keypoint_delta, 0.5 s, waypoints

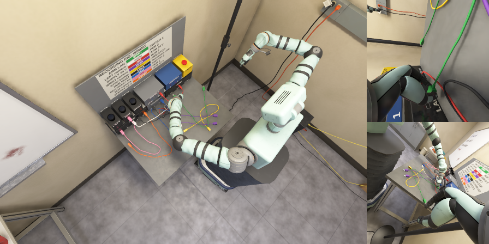R 471 1068 821, 0 100 0, -84 0 -54, 13, tips 12 21 105, 13 57 105, 5 36 62. L 19 1263 656, -40 82 42, -73 0 -68, 6, tips 13 -26 104, 13 -51 106, 6 -38 53. Base. Camera 1304, 5 94 34, 100 -6 0

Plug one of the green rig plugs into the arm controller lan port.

R500500500497500498504500503t500501500i500501500m500500500 L482502516510501509502499501t500493498i502508497m500500500 B500499500
